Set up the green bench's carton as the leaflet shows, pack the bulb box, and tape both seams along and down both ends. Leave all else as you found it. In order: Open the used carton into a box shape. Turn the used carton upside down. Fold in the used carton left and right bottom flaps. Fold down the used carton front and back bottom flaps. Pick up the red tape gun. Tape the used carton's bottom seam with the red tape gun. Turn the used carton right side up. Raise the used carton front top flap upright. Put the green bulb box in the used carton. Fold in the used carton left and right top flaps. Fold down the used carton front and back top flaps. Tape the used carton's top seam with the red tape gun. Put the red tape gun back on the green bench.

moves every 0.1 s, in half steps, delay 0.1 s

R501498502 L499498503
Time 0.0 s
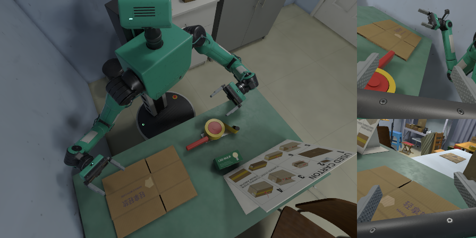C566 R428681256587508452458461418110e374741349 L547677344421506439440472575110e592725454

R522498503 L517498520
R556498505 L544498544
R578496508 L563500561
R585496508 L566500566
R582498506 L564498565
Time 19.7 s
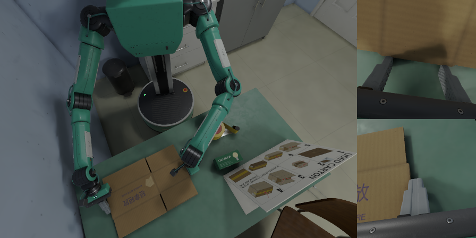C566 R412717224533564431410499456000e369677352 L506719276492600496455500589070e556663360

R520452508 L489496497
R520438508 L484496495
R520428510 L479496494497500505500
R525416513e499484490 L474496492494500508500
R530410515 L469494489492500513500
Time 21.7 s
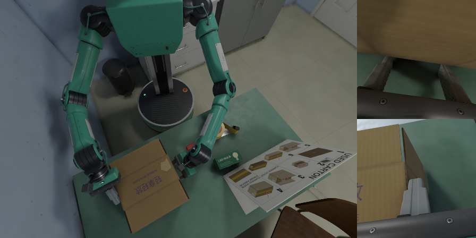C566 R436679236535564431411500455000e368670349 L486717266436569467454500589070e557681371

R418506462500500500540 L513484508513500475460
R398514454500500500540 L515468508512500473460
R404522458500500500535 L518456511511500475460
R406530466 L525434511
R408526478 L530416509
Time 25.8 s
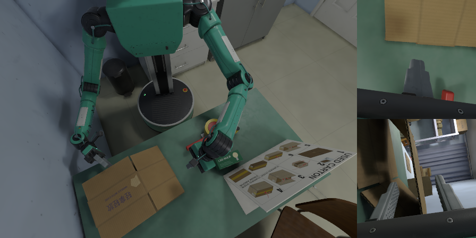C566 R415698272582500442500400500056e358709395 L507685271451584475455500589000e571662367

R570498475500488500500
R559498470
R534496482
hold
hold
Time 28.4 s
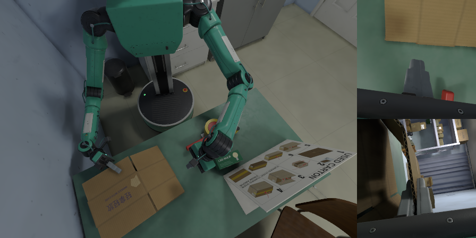C566 R429692268584506446503400493003e361706387 L507685271451584475455500589000e571662367

R517416520533506516500e421432465
R517418520535504516500e441430456
R520422516535504516500
R521428514535504516500
R521434512534506514500
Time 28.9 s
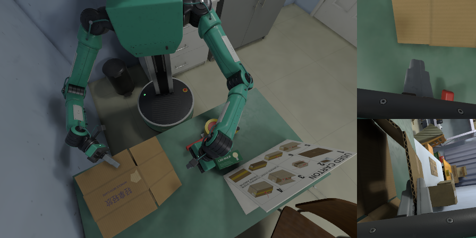C566 R433674271579534449516408465003e346687375 L507685271451584475455500589000e571662367

R520436510534506514500
R520444508535506516500
R521450508535506516500
R521456508535506516500
R523462505533504516500
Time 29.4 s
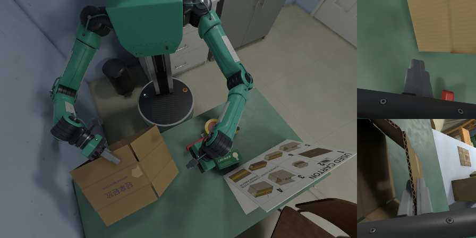C566 R439659273569560460525428436003e350670358 L507685271451584475455500589000e571662367

R522470503532504515500
R523476505534506514500 L501496508499498503500
R520482504533506516500 L497488537492494509500
R522488503533504516500 L495476569489488516500
R523494505532504515500 L496472583486484521500
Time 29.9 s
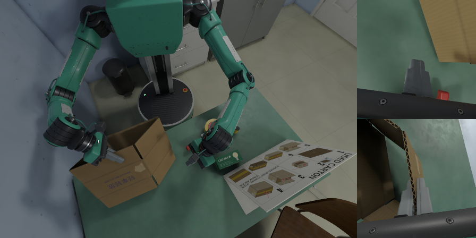C566 R445654273557580480531457415003e361656345 L506682278448579469450501587000e578666374

R522498503532506515500 L495472586487484523500
R519506500533506516500 L493472587487484523500e548542575
R519514500533506516500 L494470582486484521500
R520520502532506515500 L494472584486486521500
R516522503530504513500 L495472580488486521500
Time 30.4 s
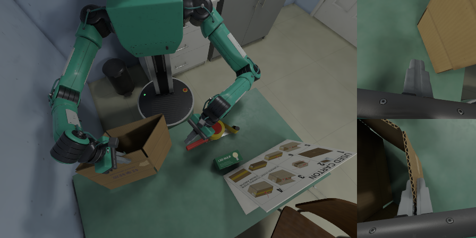C566 R451658273543590507530493405003e376647338 L505674303439561449436501577000e593676395

R509512503520502508500 L496482550494492513500
R503502501
L496498501
L496498501500500500500
hold
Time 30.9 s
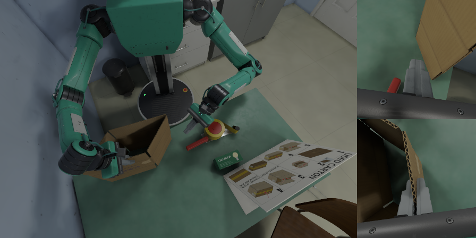C566 R452660273541591512530500404003e380645337 L505673307438557446434500575000e595678401

R499496504
hold
hold
R497498503 L498498501
hold
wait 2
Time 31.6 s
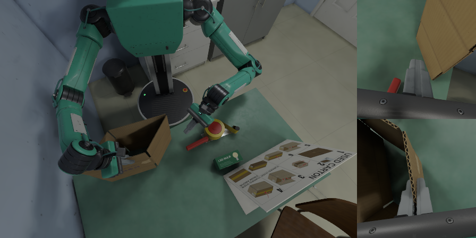C566 R452660273541591512530499404003e380646337 L505673307438557446434500575000e595678401

R504498499 L465498495
R515498493 L432498491
R538498487 L431498502
R561496486 L453498516
R578494493 L478496522
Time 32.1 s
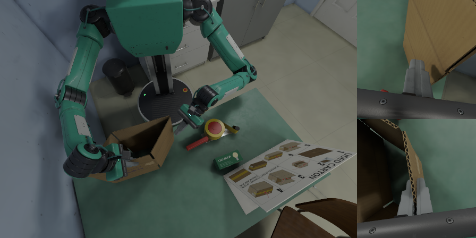C566 R460660271541590512530500405003e387643335 L492673307439558446434500575000e588681394

R583496502 L494496525
R582496506500502500500 L501498523
R579496510 L498498520
R568498515 L482500510
R552500518 L462502500
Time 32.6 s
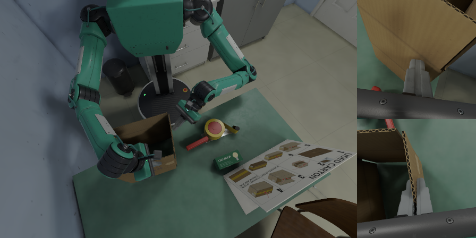C566 R483660273540591513530500405003e403639334 L489673311438557446434500575000e588682395

R526500515499504498500 L439502489
R501502515499504498500 L425502478
R489502518 L417500473
R485502526 L420500470
R486500534 L426500468
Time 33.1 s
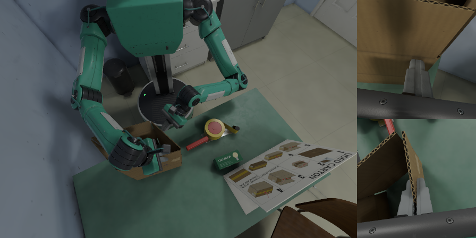C566 R483661277541591512529499404003e401643334 L472674305438558446434499575000e573685383

R485500539 L432500468
R490498527 L458498480
L484498490
hold
hold
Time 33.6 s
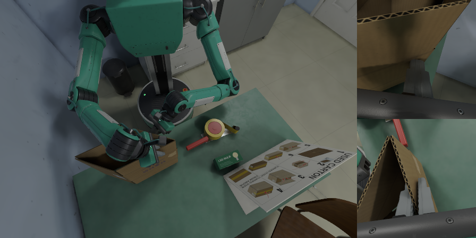C566 R481661281540591511531498405007e396645335 L462674301438558447434499575000e564685377

hold
hold
hold
hold
R504500507
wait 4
R508494491505504496500 L529492511
R513488477504504494500 L559486525
R515484474504504494500 L574484532
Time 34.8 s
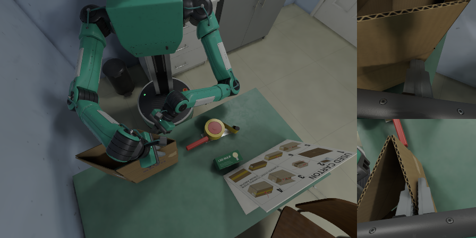C566 R482660278542590512530498405003e399643334 L468673303438558446434499575000e569684380

R511484475 L575486534
R506488479 L574488532
R502492487502502499500 L573492529
R500496494 L575498528
R499500496 L574504526
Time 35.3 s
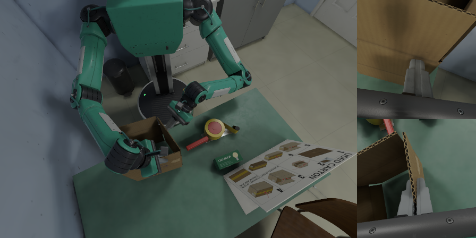C566 R484658273544589513529500404003e404639334 L488671311438557446434500575000e586682393

R499510498 L571512525
R498518501 L566518520
R498514501 L540514512
hold
hold
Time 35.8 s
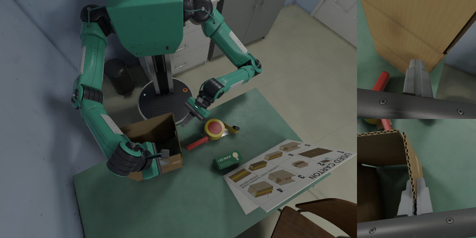C566 R485661273543589513529500404003e404640334 L502674316438557446434500575000e597679405

hold
R499492504 L475492496
R500486506 L450488489
R498490507500498500500 L431490483
R496496508 L424496479
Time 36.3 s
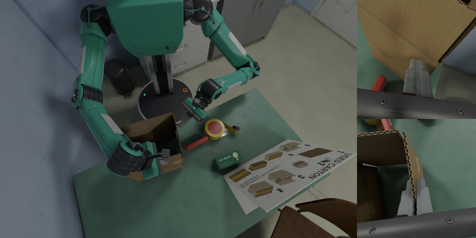C566 R485660273543589513529500404003e404640334 L495673313438557446434500575000e590682397

R497500511 L421500478
R496502514 L421502478
R494502519e491520505 L422502473
R490502527 L423502471
R487500536 L424500468
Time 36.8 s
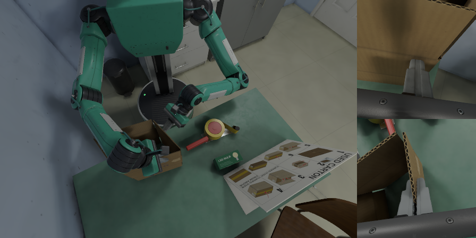C566 R484661276543589513530500404003e401644334 L474674306438558446434499575000e572685383

R485498539 L430500468
R492498526 L458498480
L486498490498500501500
R507500508
L501498497
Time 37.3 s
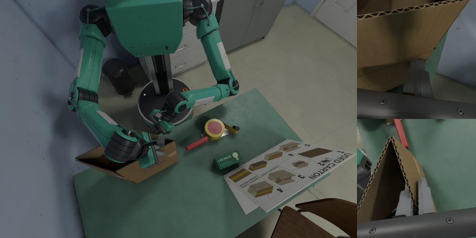C566 R481660281542590512531498405007e397646335 L462674300438558447434499575000e564685377

hold
hold
hold
hold
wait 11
R509494491505506496500 L529492511
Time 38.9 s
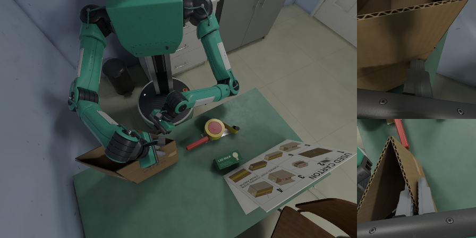C566 R481660281542590512531498405007e397646335 L462674300438558447434499575000e564685377

R513488477 L558486527
R515486474503504497500 L573484535
R513484475 L575486534
R506488479501502497500 L574490532
R502492487 L573494529
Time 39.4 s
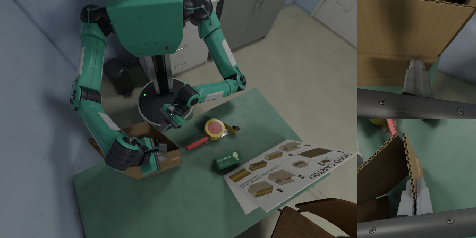C566 R484658275545588513530499404003e403641334 L478671308438557446434500575000e579683387

R500498494 L574496526
R499500496 L574502526
R499510498501500502500 L573512524
R498518501 L566520520
R499514503 L540514514
